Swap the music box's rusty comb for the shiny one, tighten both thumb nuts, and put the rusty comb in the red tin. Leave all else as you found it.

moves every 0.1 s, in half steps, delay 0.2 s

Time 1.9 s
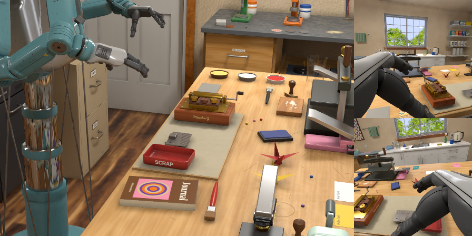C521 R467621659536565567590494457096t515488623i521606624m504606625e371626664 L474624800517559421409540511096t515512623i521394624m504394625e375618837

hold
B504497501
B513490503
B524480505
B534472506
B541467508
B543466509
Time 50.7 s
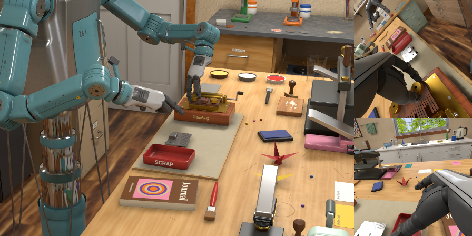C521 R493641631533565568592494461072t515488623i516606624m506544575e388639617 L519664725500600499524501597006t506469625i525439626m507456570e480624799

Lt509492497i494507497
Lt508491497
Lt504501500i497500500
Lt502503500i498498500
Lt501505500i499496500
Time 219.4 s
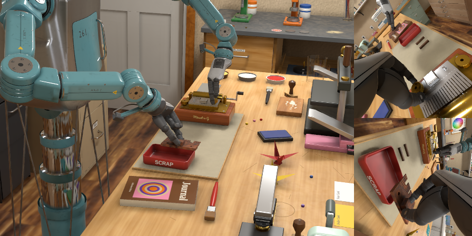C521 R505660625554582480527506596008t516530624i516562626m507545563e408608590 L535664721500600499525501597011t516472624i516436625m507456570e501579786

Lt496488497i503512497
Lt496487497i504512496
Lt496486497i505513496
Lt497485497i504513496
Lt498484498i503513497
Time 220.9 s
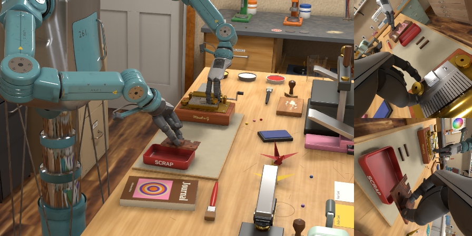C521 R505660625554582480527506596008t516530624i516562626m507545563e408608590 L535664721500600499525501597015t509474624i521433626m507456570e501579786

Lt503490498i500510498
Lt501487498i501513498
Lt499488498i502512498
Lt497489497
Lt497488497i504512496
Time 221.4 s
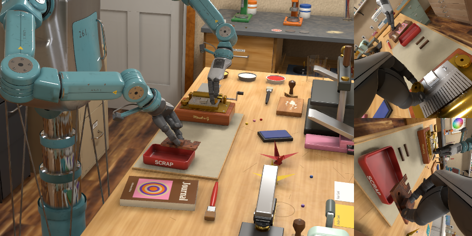C521 R505660625554582480527506596008t516530624i516562626m507545563e408608590 L535664721500600499525501597011t516472624i515436625m507456570e501579786

Lt496487497i504512496
Lt496486497i505512496
Lt496485498i504513497
Lt497485498i503513497
Lt499485498i501513497
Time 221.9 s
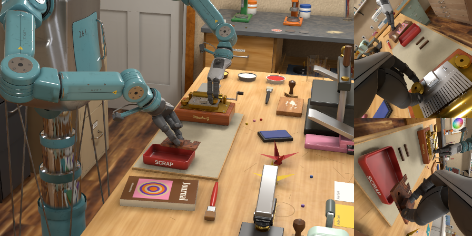C521 R505660625554582480527506596008t516530624i516562626m507545563e408608590 L535664721500600499525501597008t508471624i523438625m507456570e501579786

Lt502485498i500513497
Lt497497500i503502500
Lt496501500i505498500
hold
Lt501505499i499495499
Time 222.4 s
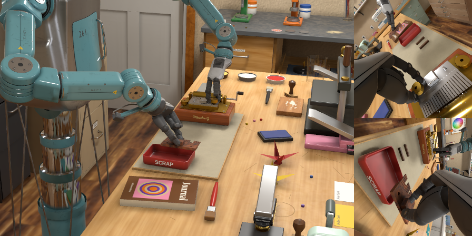C521 R505660625554582480527506596008t516530624i516562626m507545563e408608590 L535664721500600499525501597003t500467624i530442626m507456570e501579786

Lt508508500i492492500
Lt514508500i486492500
Lt515506500i486495500
Lt510499499i492501499
Lt505492499i498508499
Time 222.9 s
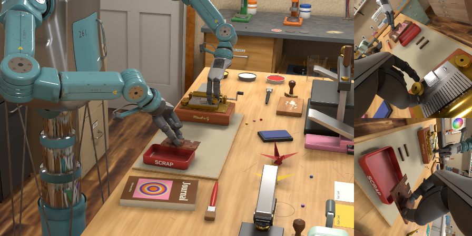C521 R505660625554582480527506596008t516530624i516562626m507545563e408608590 L535664720500600499525501597016t513476624i518433625m507456570e501579786

Lt501487498i501512498
Lt498488498i502512498
hold
Lt497489497i502511497
hold
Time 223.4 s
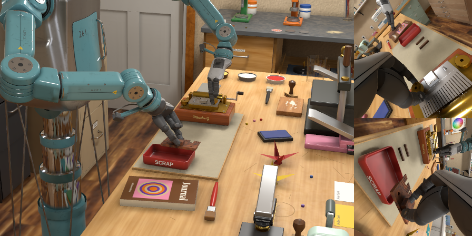C521 R505660625554582480527506596008t516530624i516562626m507545563e408608590 L535664721500600499525501597011t516472624i516437626m507456570e501579786

Lt497488497i503511496
Lt497488497
Lt496487497i503512496
Rt500515496 Li502512496
Li502512497
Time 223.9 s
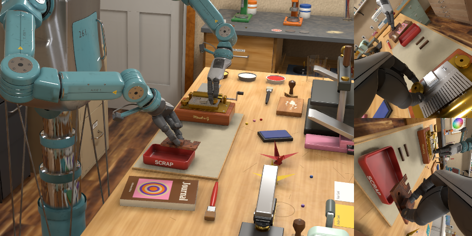C521 R505660625554582480527506596008t516530624i516562626m507545563e408608590 L535664721500600499525501597010t512472624i520437625m507456570e501579786

Lt498499500i503501500
Lt498501500i503498500
Lt497503500i502496500
Lt499503500i500496500
Lt503504500i496496500
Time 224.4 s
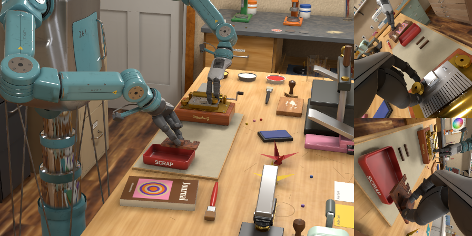C521 R505660625554582480527506596008t515530624i516562626m507545563e408608590 L535664721500600499525501597011t507473624i525436625m507456570e501579786

Lt508503500i493497500
Rt502515495 Lt509502500i491498500
Lt507499500i494501500
Lt504494499i498507499
Lt502488498i501512498
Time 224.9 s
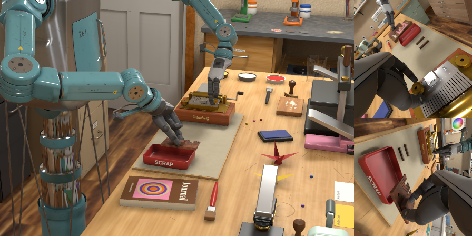C521 R505660625554582480527506596008t515530624i516562626m507545563e408608590 L535664721500600499525501597017t515476624i515432625m507456570e501579786

Lt501487497i502513497
Lt498489498
hold
Li501511497
Lt498489497i502511497
hold
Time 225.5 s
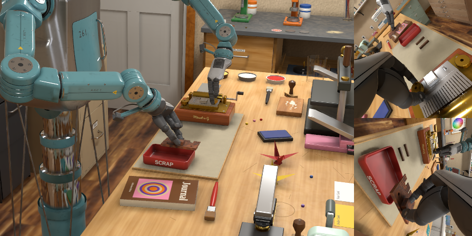C521 R505660625554582480527506596008t515530624i516562626m507545563e408608590 L535664721500600499525501597011t516472624i516436625m507456570e501579786

Lt498489497
Li502511497
hold
hold
Lt500501500i501499500
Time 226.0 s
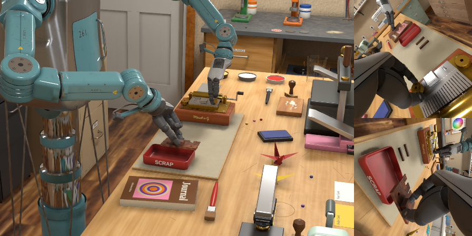C521 R505660625554582480527506596008t515530624i516562626m507545563e408608590 L535664721500600499525501597010t513472624i517437625m507456570e501579786

Lt500504500i501496500
Lt500504500
Lt501503500i499497500
Lt502502500i497498500
Lt503501500i496499500
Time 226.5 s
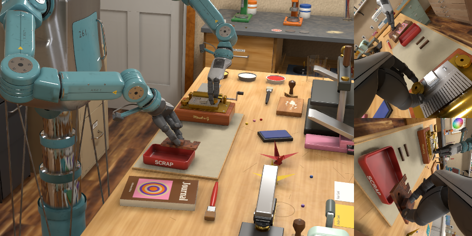C521 R505660625554582480527506596008t515530624i516562626m507545563e408608590 L535664721500600499525501597016t513476624i518433625m507456570e501579786

Rt503515496 Lt503499500i497501500
Lt502496499i499504499
Lt501490499i501510499
Lt501487498i502513498
Lt498489498i502512497
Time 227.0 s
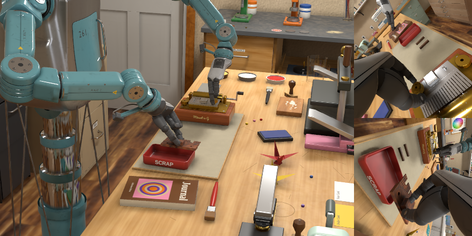C521 R505660625554582480527506596008t517530624i516562626m507545563e408608590 L535664721500600499525501597014t517474623i515434625m507456570e501579786

Li502511497
hold
hold
hold
hold
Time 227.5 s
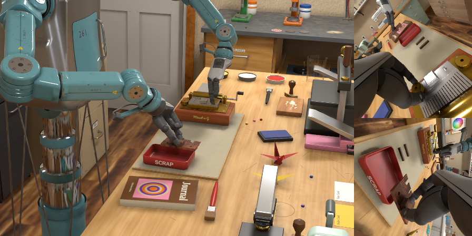C521 R505660625554582480527506596008t517530624i516562626m507545563e408608590 L535664721500600499525501597011t515472624i516437625m507456570e501579786

hold
Lt499489498
hold
Lt501490497i501509497
Lt501496499i501504499
Lt500503500i500497500
Rt500515495 Lt500505500i500495500
Lt500504500
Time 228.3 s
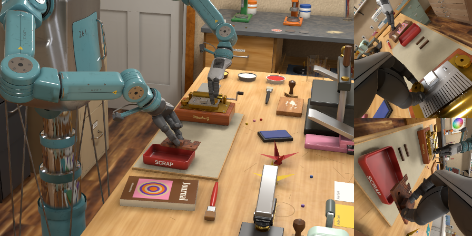C521 R505660625554582480527506596008t517530624i516562626m507545563e408608590 L535664721500600499525501597012t516473624i516436625m507456570e501579786

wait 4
Lt500499500i500499500m499500502
hold
Lt500498500i500502500m500500503
Lt499496500i499505500
Lt499496500m500500502
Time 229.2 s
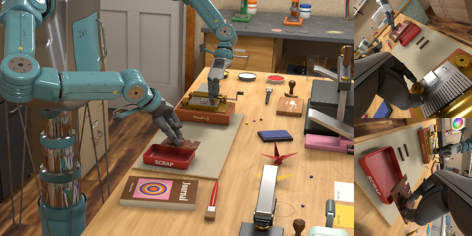C521 R505660625554582480527506596008t516530624i516562626m507545563e408608590 L535664721500600499525501597017t516476624i516431625m506456573e501579786

Lt500496500i500505500
Lt500501500i501505500
Lt500499500i500503500
Lt501494499i501506498m500500499
Lt501489498i501509497m500500497
Lt501489497i502510497
Lt501488497i502511497m500500497
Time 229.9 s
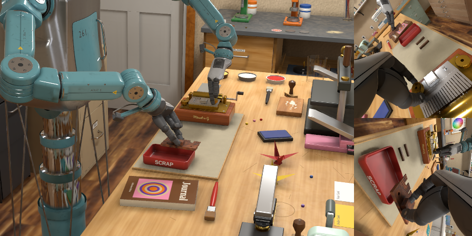C521 R505660625554582480527505596008t516530624i516562626m507545563e408608590 L535664720500600499525501597011t515473624i515437626m506456574e501579786

Lm500500497
Li501511497m500500497
Lm500500497
hold
Lm500500497
hold
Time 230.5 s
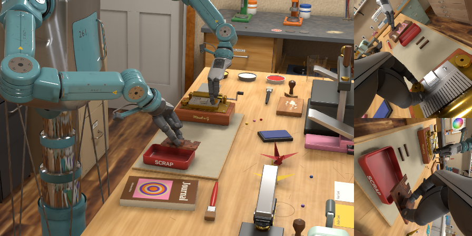C521 R505660625554582480527506596008t516530624i516562626m507545563e408608590 L535664721500600499525501597011t515472624i515437626m506456568e501579786

Lm500500497
hold
Lm500499497
hold
hold
hold
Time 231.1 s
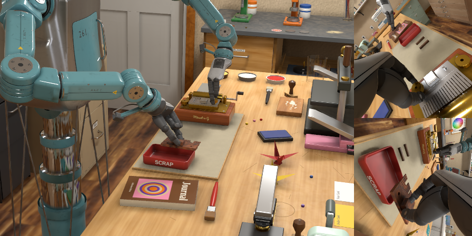C521 R505660625554582480527506596008t516530624i516562626m507545563e408608590 L535664721500600499525501597011t515472624i515437626m507455563e501579786

hold
Lt500494498i501506498m500500501
Lt500504500i500496500m500500502
Lt500505500i500495500m500500503
hold
Lm500500502
Lm500500502
Lt500499500i500501500
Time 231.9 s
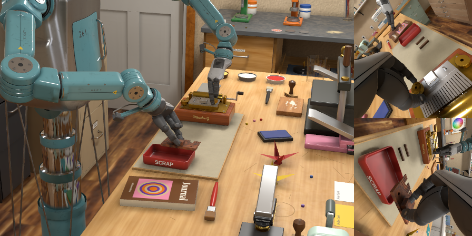C521 R505660625554582480527506596008t516530624i516562626m507545563e408608590 L535664721500600499525501597018t515477624i515432626m507455567e501579786

Lt500495499i500505499m500500502
Lt501489498i501512498
Lt501485497i502515497
Lt498487498i502513497
Li503513497m500500501
Lt497487497
Lt497486497i504513496
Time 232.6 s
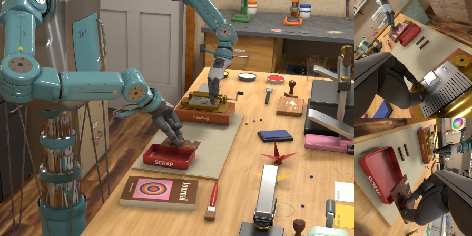C521 R505660625554582480527506596008t516530624i516562626m507545563e408608590 L535664721500600499525501597011t514472624i516437625m507455568e501579786

Lt497485497i504514496
Lt498485497i504514496
Lt499484498i502515496
Lt500484498i500515496
Li499514496
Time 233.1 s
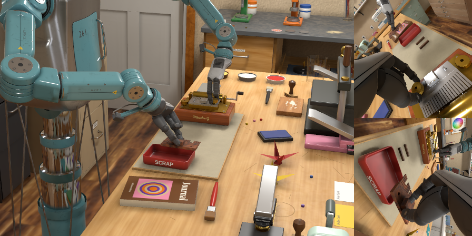C521 R505660625554582480527506596008t516530624i516562626m507545563e408608590 L535664721500600499525501597008t507470624i524439626m507455569e501579786

Lt496497499i503502499
Lt495500499i504499499
Lt496502500i504498500
Lt500504500i500496500
Lt507507500i494493500
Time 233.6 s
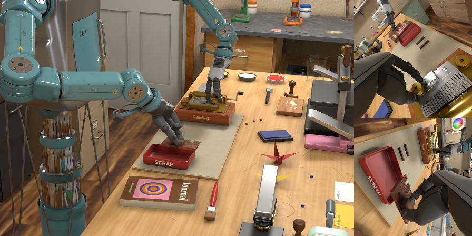C521 R505660625554582480527506596008t516530624i516562626m507545563e408608590 L535664721500600499525501597004t500467624i530441625m507455569e501579786

Lt513507500i488492500
Lt514506500i487494500
Lt509500500i491500500
Lt505493499i497508499
Lt502486497i500514497
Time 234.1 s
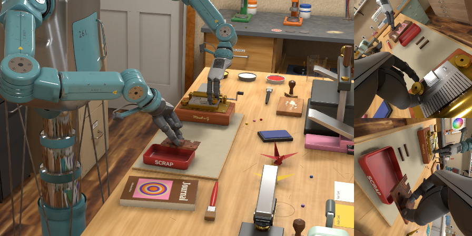C521 R505660625554582480527506596008t516530624i516562626m507545563e408608590 L535664721500600499525501597017t513476624i518432626m507455569e501579786

Lt499486497i502514497m500500501
Lt498487497
L500500500i503513496
Lt498487497i503513496
Lt497486497i503514496
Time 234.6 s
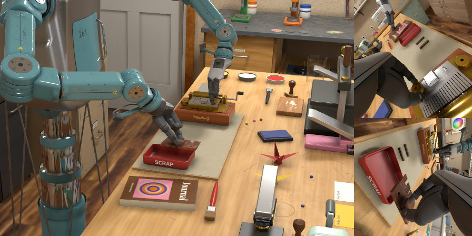C521 R505660625554582480527506596008t516530624i516562626m507545563e408608590 L535664721500600499525501597011t513472624i517437626m507455570e501579786

Lt497485497i503514496
Lt498484497i503515496
Lt499483498i502515496
hold
Lt495496500i503503500
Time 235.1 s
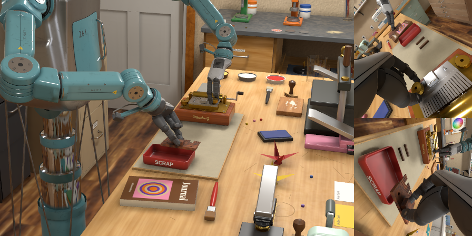C521 R505660625554582480527506596008t516530624i516562626m507545563e408608590 L535664721500600499525501597008t507470624i524440626m507455570e501579786

Lt495498499i504501499
Lt494500499i505499499
Lt498502499i502498499
Lt504506500i496494500
Lt511508500i490492500
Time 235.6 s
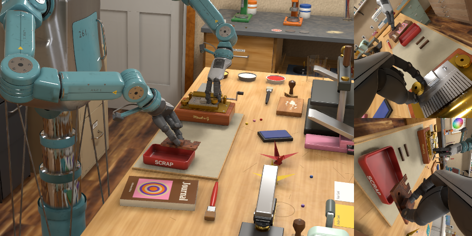C521 R505660625554582480527506596008t516530624i516562626m507545563e408608590 L535664721500600499525501597005t499468624i531441625m507455570e501579786

Lt514507500i486494500
Lt511503500i489498500
Lt506496499i494505499
Lt503488498i499512498
Lt501485497i501514497
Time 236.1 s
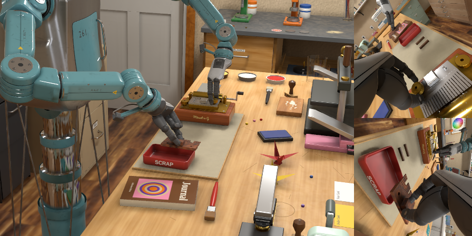C521 R505660625554582480527506596008t516530624i516562626m507545563e408608590 L535664721500600499525501597016t514476624i516433625m507455570e501579786

Lt498487497i502513497
Li503513497
Lt498487497i504513496
Lt497486497i504513496
Lt496485497i504514496
Lt496484497i504514496
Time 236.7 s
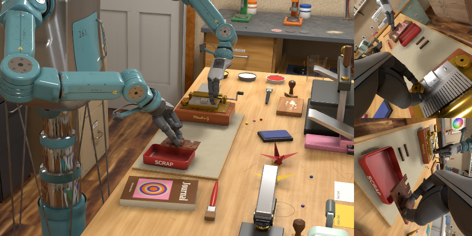C521 R505660625554582480527506596008t516530624i516562626m507545563e408608590 L535664720500600499525501597011t514472624i518437626m507455570e501579786

Lt497483497i503515496
Lt498483497i501515496
Lt499483497i499514496
Lt492496499i502501500
Lt490499499i504498500
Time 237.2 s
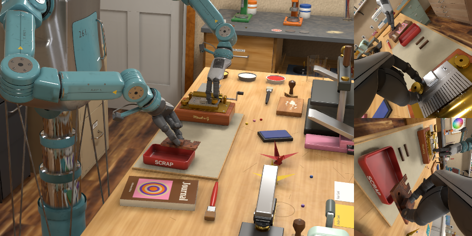C521 R505660625554582480527506596008t516530624i516562626m507545563e408608590 L535664721500600499525501597006t508470625i527442626m507455570e501579786

Lt492500499i503497500
Lt500504500i499495500
Lt508507500i492493500
Lt514507500i487493500
Lt513505500i487495500
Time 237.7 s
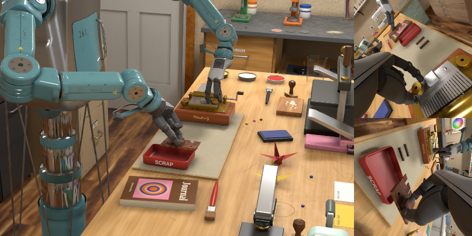C521 R505660625554582480527505596008t516530624i516562626m507545563e408608590 L535664720500600499525501597009t500471625i529438626m507455570e502579786

Rt502515496 Lt509499499i493502499
Lt504491498i498510498
Lt502486497i501515497
Lt498486497i501514497
Li502513496
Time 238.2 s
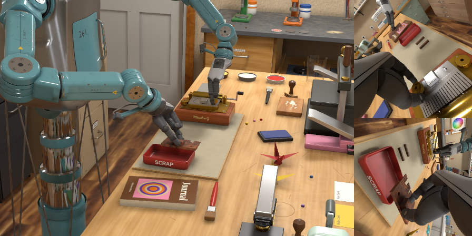C521 R505660625554582480527506596008t516530624i516562626m507545563e408608590 L535664721500600499525501597012t515473624i516436625m507455570e501579786

Lt498487497i503513496
Lt498486497i504513496
Lt497485497i504513496
Lt497484497i504514496
Lt497484497i503515496
Lt497484497i502515496
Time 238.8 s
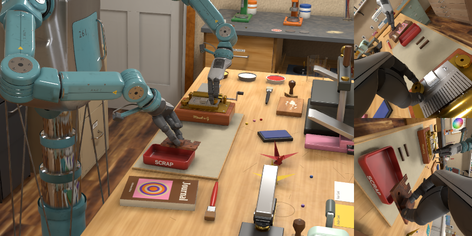C521 R505660625554582480527506596008t516530624i516562626m507545563e408608590 L535664721500600499525501597010t511471624i520437626m507455570e501579786

Lt498483497i500516496
Lt501487498i500513496
Lt498492499i501506498
Lt493497499i503500499
Lt491499499i503497500
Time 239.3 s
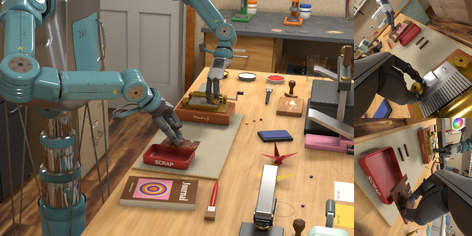C521 R505660625554582480527506596008t516530624i516562626m507545563e408608590 L535664721500600499525501597005t507469625i528443626m507455570e501579786

Lt496502499i500495500
Lt505507499i494492500
Lt512508499i488492500
Lt514506499i487495500
Lt499499500i501501500
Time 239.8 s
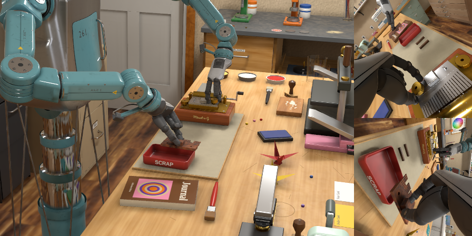C521 R505660625554582480527506596008t516530624i516562626m507545563e408608590 L535664720500600499525501597011t503472624i527436625m507455570e501579786

Lt503500501i497498500m500501504
Lt504500500i497498500
Lt506501500i494498500
L500492500t503503500i497496500
L498484501
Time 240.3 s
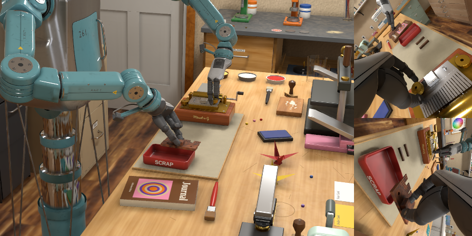C521 R505660625554582480527506596008t516530624i516562626m507545563e408608590 L535664721500600499525501597016t514475624i517431626m507456573e501579786

L486478505
L470476510
L447482516e490472544
L426490524503500500500e484476559
L418496527e480484561
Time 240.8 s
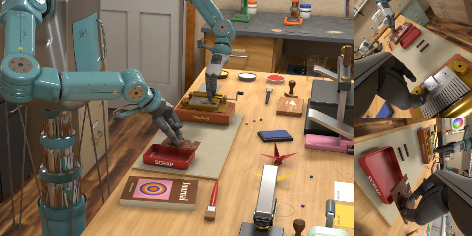C521 R505660625554582480527505596008t516530624i516562626m507545563e408608590 L531660722500600499525501597020t515478625i515428626m507456574e500573792

L425498523e480490554
L442498515e483500542
L461500511e488504528
L480500507e493500515
L492500503e498500504
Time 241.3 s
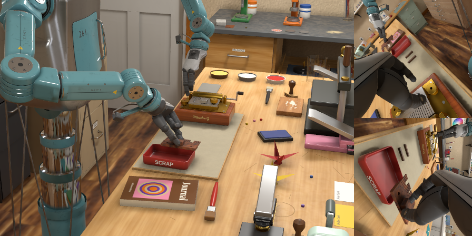C521 R505660625554582480527505596008t516530624i516562626m507545563e408608590 L512659728500600501525499597021t515478625i515428626m507456574e496571805

hold
hold
L500514500500498500500
L500528500
L500536500
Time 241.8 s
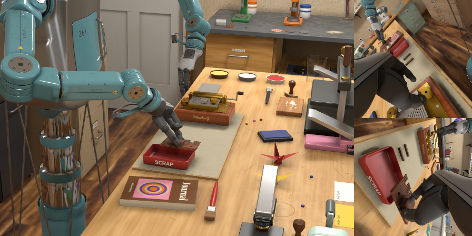C521 R505660625554582480527506596008t516530624i516562626m507545563e408607590 L511659728500600501525499597021t515478625i515428626m507456574e496571805

L500534500497500500500
L500530500
L500524500
L500514500
Rt500515495 L500506500
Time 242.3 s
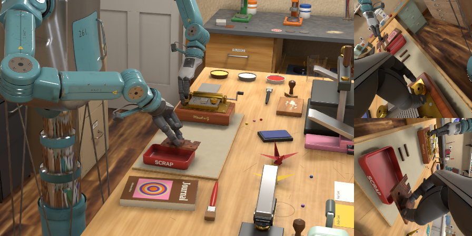C521 R505660625554582480527506596008t516530624i516562626m507545563e408607590 L511668728500600499524501597021t515478625i515428626m507456574e496578804

hold
Lt500496500i500504500
Lt500493500i500506500
Li500506500
Lt500494500i500506500
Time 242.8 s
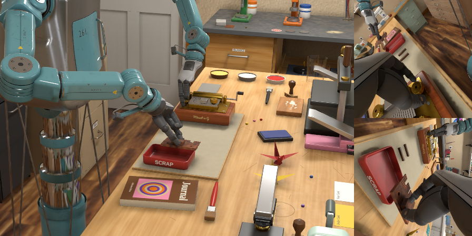C521 R505660625554582480527506596008t515530624i516562626m507545563e408607590 L511669728500600499524501597018t515476625i515430626m507456574e496578804

Lt500495500i500506500
Lt500498499i500504499
Lt500494498i501507498m500500499
Lt501489496i502510496m500500497
hold
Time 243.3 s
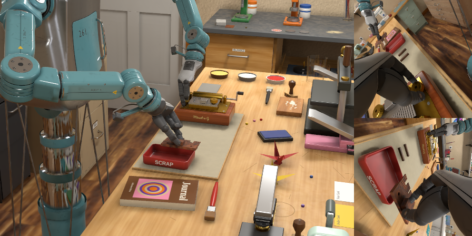C521 R505660625554582480527506596008t515530624i516562626m507545563e408607590 L511669728500600499524500597011t515472625i515435626m507456574e496578804

Lt501488497i502511497m500500497
Lm500500497
Lm500500497
Lm500500497
L500496500
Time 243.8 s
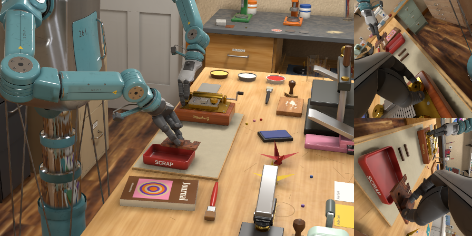C521 R505660625554582480527506596008t515530624i516562626m507545563e408607590 L511669728500600499524500597010t515470624i516435625m507456569e496578804

L500486500m500500497
L500472500
L502456499m500500497
L508448497
L523462491
